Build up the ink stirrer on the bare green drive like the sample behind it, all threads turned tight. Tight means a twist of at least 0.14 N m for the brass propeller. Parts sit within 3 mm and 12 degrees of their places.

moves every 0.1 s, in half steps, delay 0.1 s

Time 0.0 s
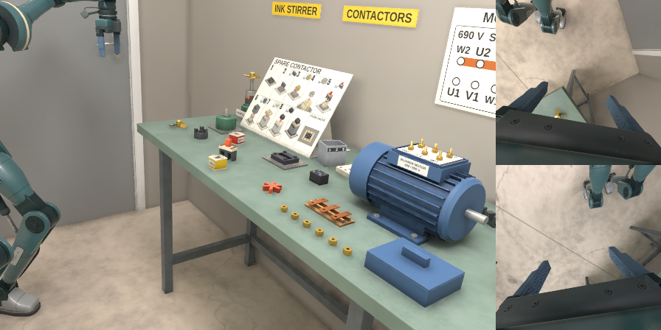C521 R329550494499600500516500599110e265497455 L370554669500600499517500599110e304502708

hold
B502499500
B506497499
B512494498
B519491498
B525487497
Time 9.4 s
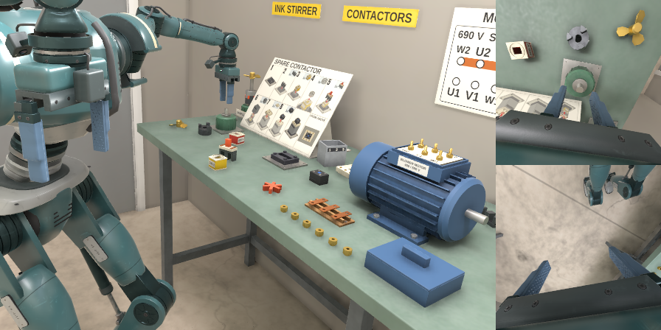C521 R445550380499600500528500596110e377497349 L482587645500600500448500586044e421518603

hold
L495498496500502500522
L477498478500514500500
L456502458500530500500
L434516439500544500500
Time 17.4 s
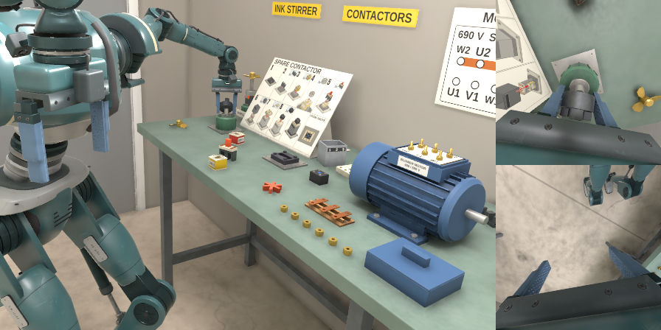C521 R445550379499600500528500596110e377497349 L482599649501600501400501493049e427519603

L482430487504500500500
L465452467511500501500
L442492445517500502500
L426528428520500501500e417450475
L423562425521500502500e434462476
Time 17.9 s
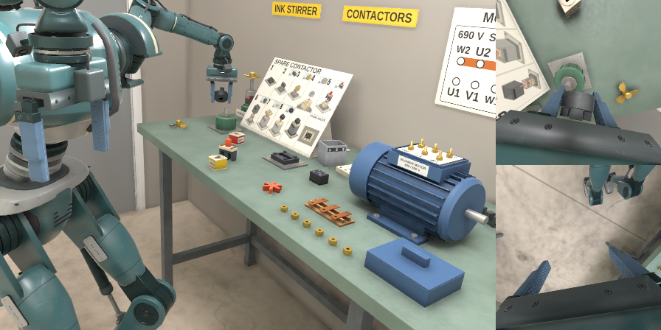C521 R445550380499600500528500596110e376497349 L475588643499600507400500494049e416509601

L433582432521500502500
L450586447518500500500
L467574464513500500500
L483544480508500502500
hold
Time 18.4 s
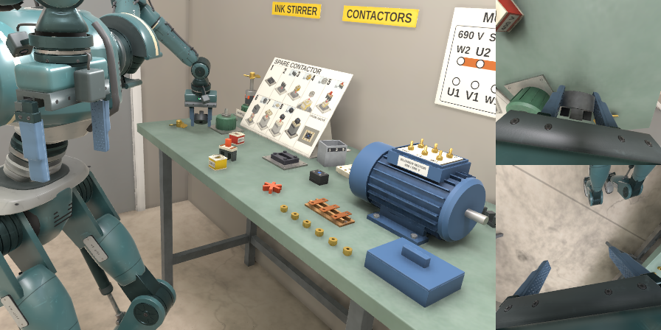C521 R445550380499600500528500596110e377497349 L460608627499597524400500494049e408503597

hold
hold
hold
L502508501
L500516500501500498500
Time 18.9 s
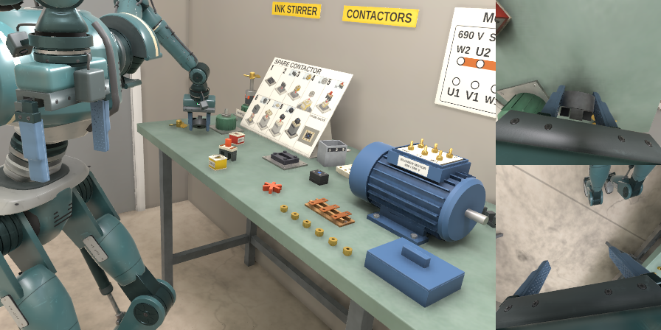C521 R445550380499600500528500596110e377497349 L459610626498597526400500494049e410503598

L501518498
L500512500
hold
hold
hold
L500502500500500500516
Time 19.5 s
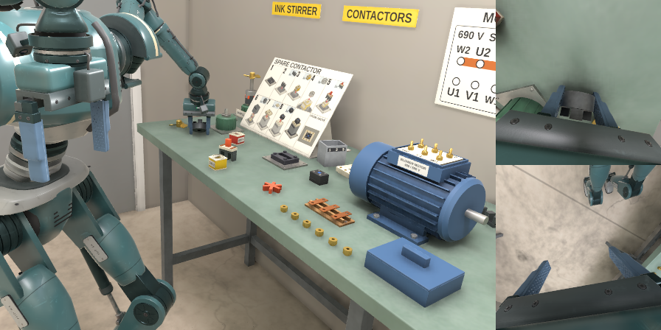C521 R445550380499600500528500596110e377497349 L459613626499597526400500494049e411505599

hold
hold
hold
hold
hold
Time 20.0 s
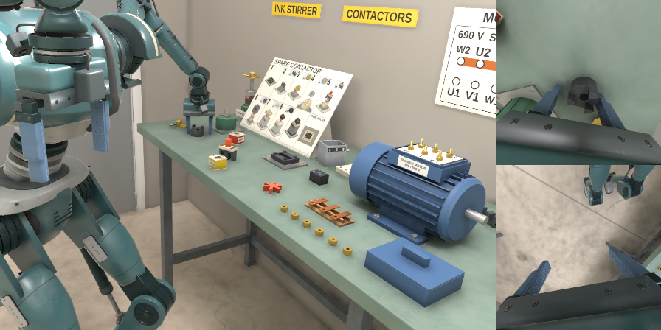C521 R445550380499600500528500596110e377497349 L459613626499597526400500494065e411505599

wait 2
L497500492484522501500
L494498484470544501500e472510498
L494496484465554503500e464522500
L495496487466552506500
L498498490478534505500
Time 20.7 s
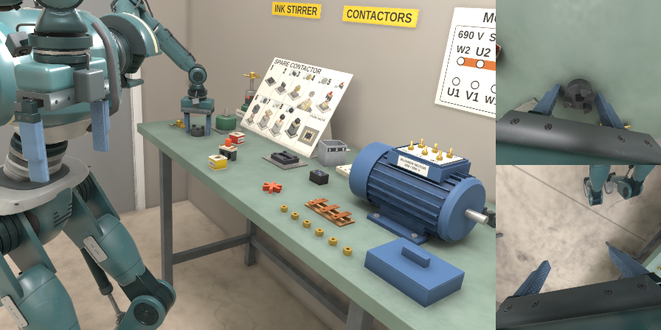C521 R445550380499600500528500596110e377497349 L458613624501599510402500519065e407507598

hold
L501500498500504500500
L500500500
L500500500500500500500
L499500502500500500479
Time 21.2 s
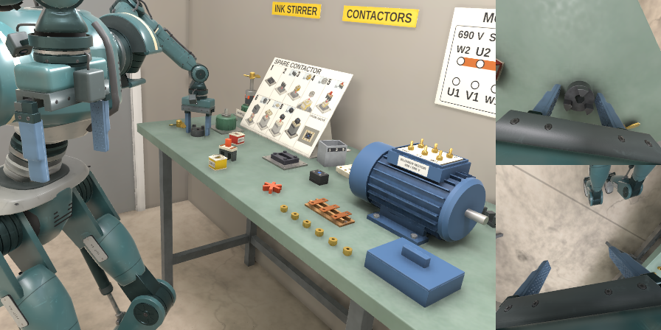C521 R445550380499600500528500596110e377497349 L458613623500600500406500534065e406510599

hold
L500500500
hold
L501496498
L500474500
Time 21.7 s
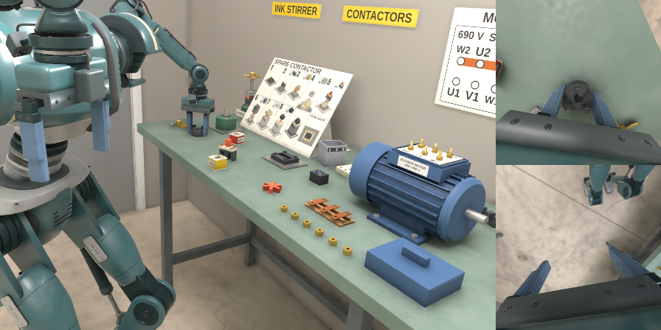C521 R445550380499600500528500596110e377497349 L458613623500600500406500534049e406510599

L501446503500498500494
L508416511500488500500
L522400524499478502500
L544410546499470502500
L565434563500468500500
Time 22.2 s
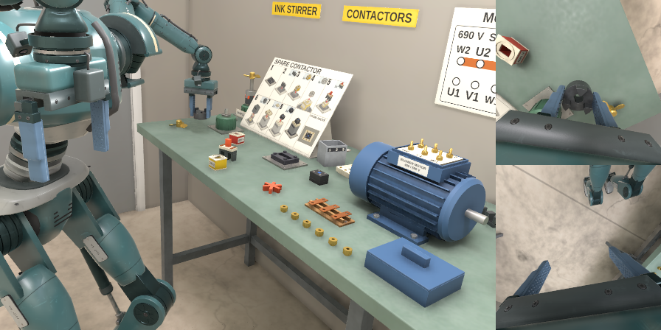C521 R445550380499600500528500596110e377497349 L461595626500600500403500523049e403504596

L580462573500470500500
L581480575500472500500
L569494565502476501500
L551500550503480499500
L527502527
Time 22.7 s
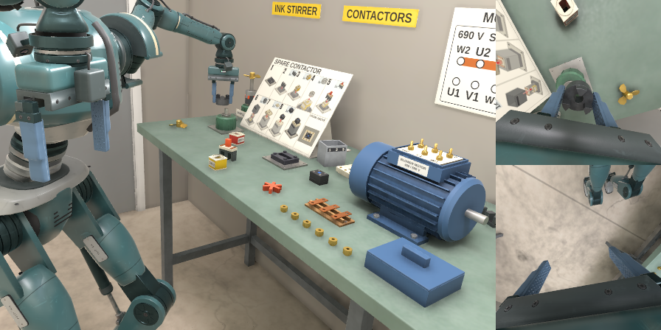C521 R445550380499600500528500596110e377497349 L480588644499600499400499498049e421510601

L509500509
L499498502500500500500
hold
L500498500
L500500500
L500510500
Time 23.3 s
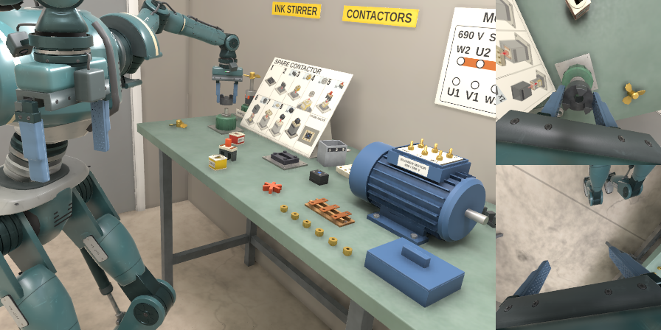C521 R445550380499600500528500596110e377497349 L482588647500600499400500495049e425513602

L503520499
L503524499
L501520498
L500518500
L500520500
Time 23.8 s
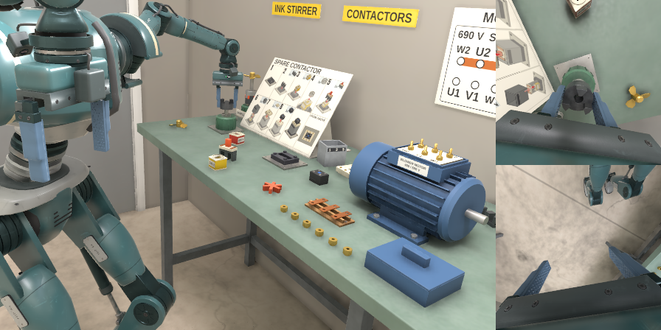C521 R445550380499600500528500596110e377497349 L482593646500600499400500495050e426515602

L500522500
L500520500
L500512500
hold
hold
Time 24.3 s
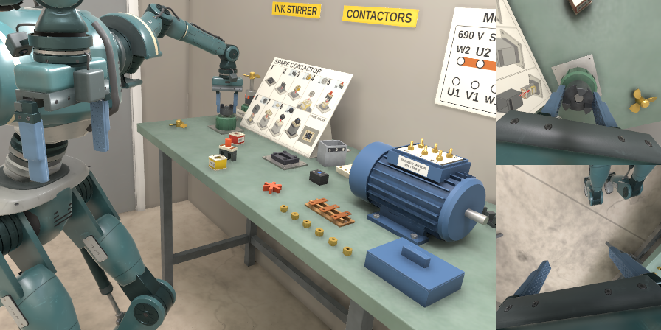C521 R445550379499600500528500596110e377497349 L482597646500600500400500495049e428516603

L500506500500502500516
hold
hold
hold
L500494500
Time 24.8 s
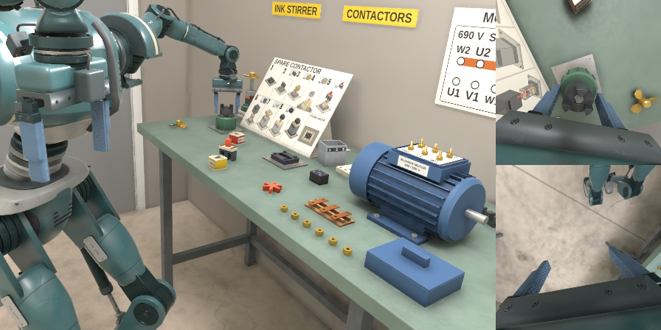C521 R445550380499600500528500596110e377497349 L482598646500600500400500496065e428516603

L499470502
L499446497
L505440476502504501500
L513450451502510501500
L522464415500516500500
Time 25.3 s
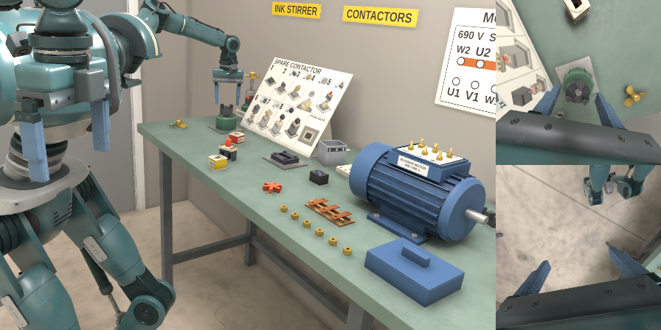C521 R445550380499600500528500596110e377497349 L483588643500600500400500498065e425513602

L528476387500520500500
L534486372500522500500
L535492370500522500500
L534498372500522500500
L534500372500522500500
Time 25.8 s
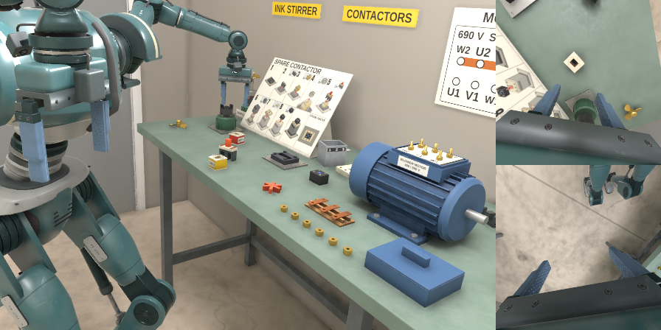C521 R445550380499600500528500596110e377497349 L492583613500600501401500516065e421507600

L534502372498522499500
L535504373498522499500e543530508
L535506373500522500500e556546509
L535508373500522500500
L535510374500522500500
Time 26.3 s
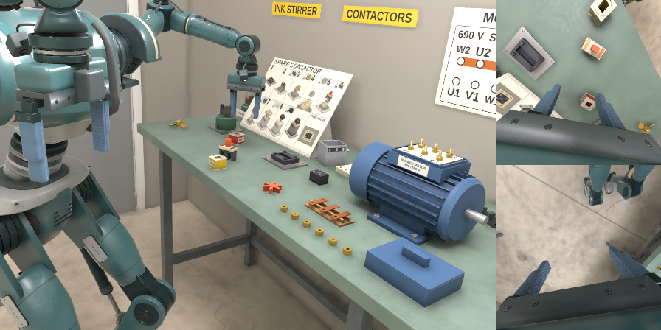C521 R445550380499600500528500596110e377497349 L502584578500600501407500536065e431512602

L535512374500522500500
L537514374498522499500
L537516374498522499500
L537520374498522499500
L537522374499522497500
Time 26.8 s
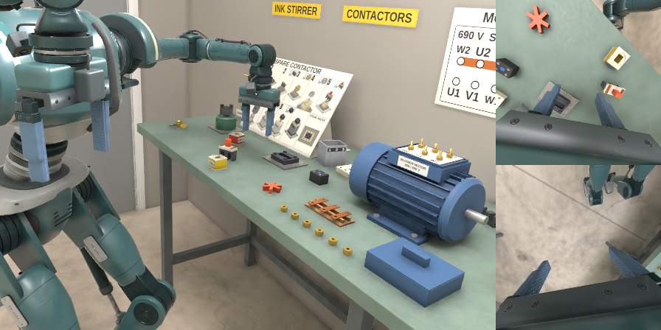C521 R445550380499600500528500596110e377497349 L512588545500600500416500554065e455534598

L535528374501522498500
L533530378500522500500
L529528396500518500500
L523524422498514499500
L512514457498508499500
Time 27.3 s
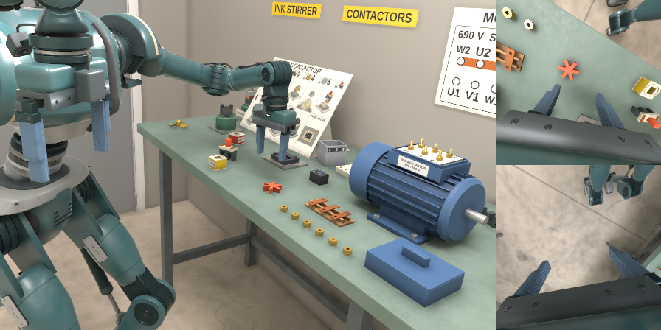C521 R445550380499600500528500596110e377497349 L520596515500600501427499568065e478556577

L503506484
hold
hold
L502520492e501502498
L502542483
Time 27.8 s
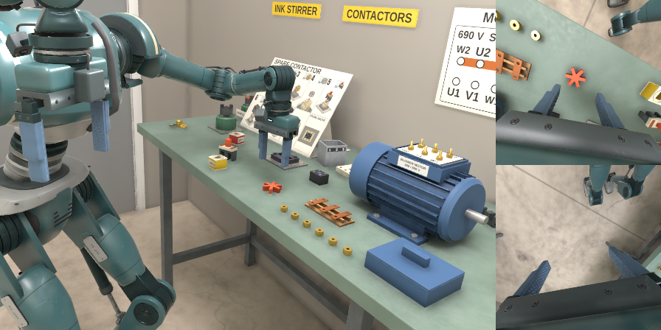C521 R445550380499600500528500596110e377497349 L521597511500600500429500570065e481558572

L503564486500502500500
L503574490
L500564496
L499544497
L500522500
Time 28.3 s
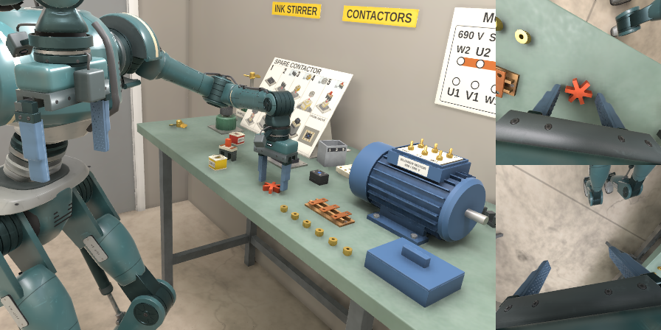C521 R445550380499600500528500596110e377497349 L522613508500600500429500571065e480563570

L500508500
hold
hold
L500500500500500500480
hold
hold
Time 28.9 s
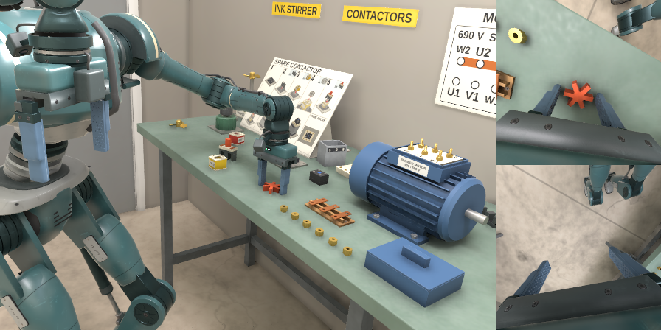C521 R445550380499600500528500596110e377497349 L522615508500600500429500571065e480564570

hold
L500494500
L500470500
L500442504500500500494
L494414522500502500500
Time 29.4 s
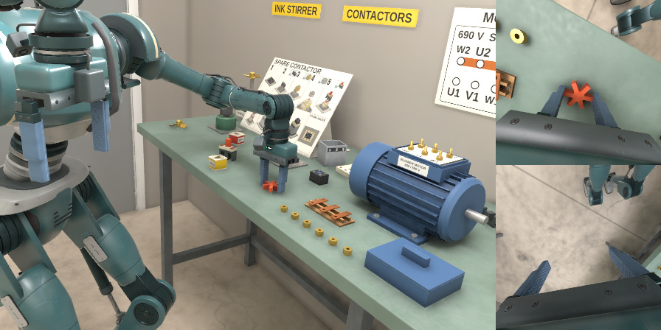C521 R445550380499600500528500596110e377497349 L522613508500600500429500571050e480563570

L487400545500504500500
L480408573500504500500
L474428594502504501500
L470446608501504503500
L467458613501506503500
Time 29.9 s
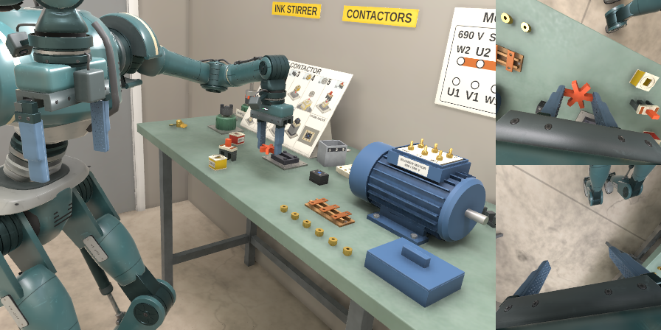C521 R445550380499600500528500596110e377497349 L518590522501600500431501572050e475552581

L465468617
L466474619500504500500
L468480620500504500500
L466484619500506500500e397398532
L466488619501504503500
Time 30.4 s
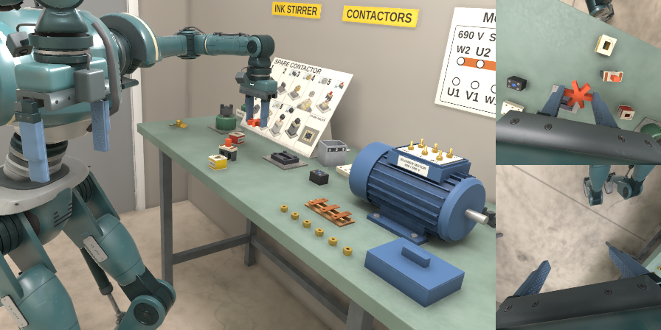C521 R445550380499600500528500596110e377497349 L509581553500600500434501575050e450529600

L467490622499504502500
L467494622500504500500
L467496622500504500500
L468500620500506500500
L470502621
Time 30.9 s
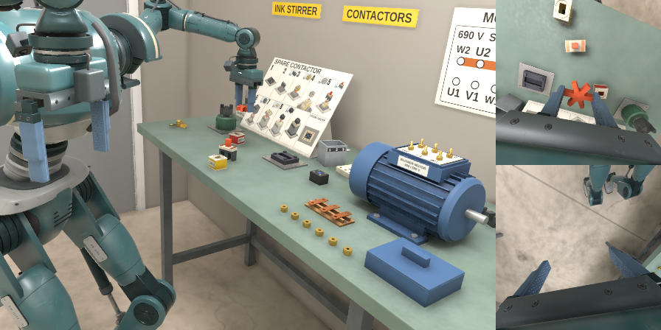C521 R445550380499600500528500596110e377497349 L500579585500600499437501578050e427510601

L470504621502504501500
L468506620502506501500
L468510620500506500500
L469510623500504500500
L470514621500504500500
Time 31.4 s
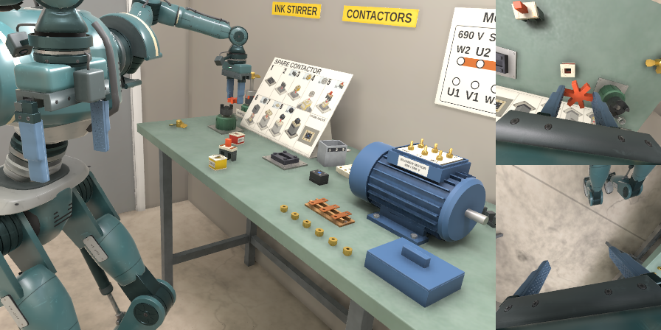C521 R445550380499600500528500596110e377497349 L491580617500600499441501581050e420508601

L471516615500506500500
L475516597
L482514574
L492508539502502501500
L498504513
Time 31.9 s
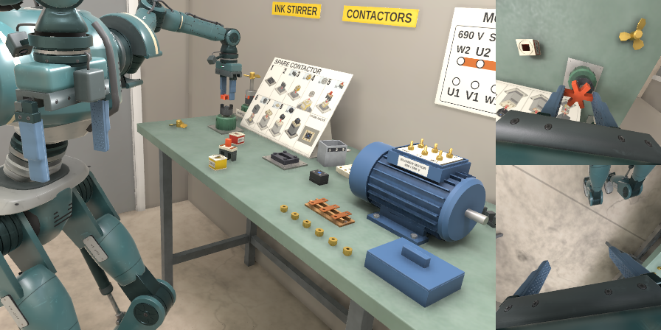C521 R445550380499600500528500596110e376497349 L483584645500600499443501582050e423513602

hold
hold
L501510498
L501522498
L501526498
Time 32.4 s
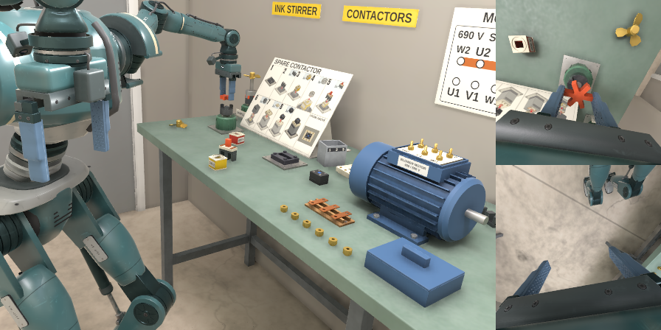C521 R445550380499600500528500596110e377497349 L482585647500600500444500583050e424514602

L500522500
L502518501
L500518500
L501520498
L501520498
